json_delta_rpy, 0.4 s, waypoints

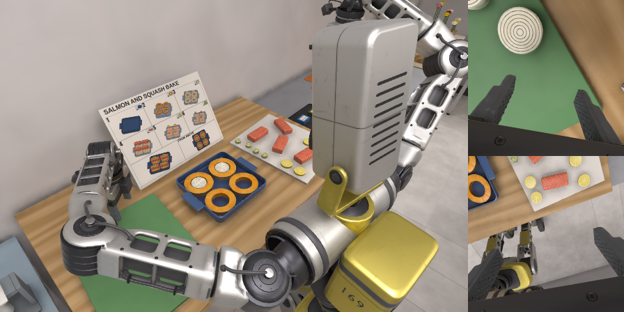R 325 -325 424, 0 0 -100, 0 -100 0, 110. L 532 311 77, 0 -1 -100, 72 -69 0, 72. Base. Camera -89 412 755, 57 -50 -65, -64 -77 3

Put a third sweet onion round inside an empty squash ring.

{"right": {"position": {"x": 0.1, "y": -0.1, "z": -0.1}}, "left": {"position": {"x": 4.6, "y": 67.3, "z": -12.9}, "rotation": {"roll": 0.3, "pitch": -0.3, "yaw": -1.1}}, "base": {"forward": -0.1, "left": 0.0, "turn_left": 0.0}}
